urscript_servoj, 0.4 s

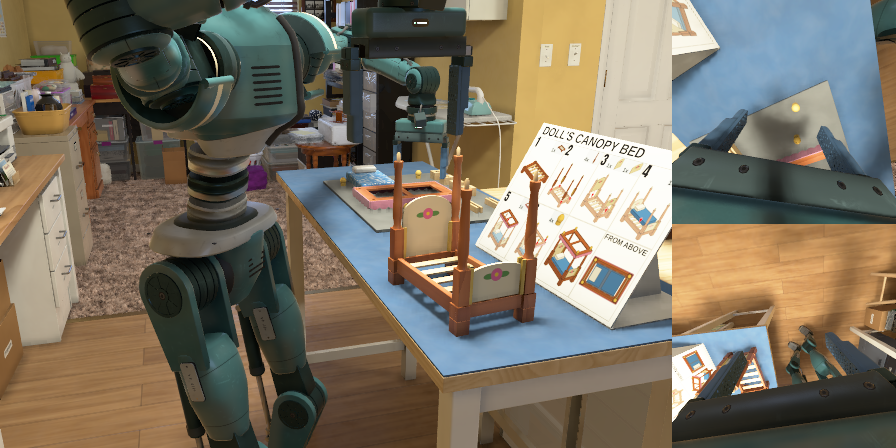R joints 115 60 -94 92 -77 107 -101, 456 -346 361, 0 0 -100, -72 -70 0, 110. L joints 65 99 -80 133 83 -76 -56, 276 388 142, 0 0 -100, -100 0 0, 98. Torso joints 491. Base. Camera 644 -987 462, -37 88 -30, 92 39 -1
servoj([2.0102, 1.0480, -1.6491, 1.6053, -1.3357, 1.8637, -1.7571]) # right
rq_move(0) # right
servoj([1.1331, 1.7312, -1.3932, 2.3144, 1.4489, -1.3329, -0.9689]) # left
rq_move(29) # left
set_torso([0.491])
set_base([0.000, 0.000, 0.0000])

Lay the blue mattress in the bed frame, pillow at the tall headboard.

servoj([1.0907, 2.0182, -1.4874, 2.2510, 1.5098, -1.1679, -1.1932]) # left
set_base([0.000, 0.000, 0.0001])
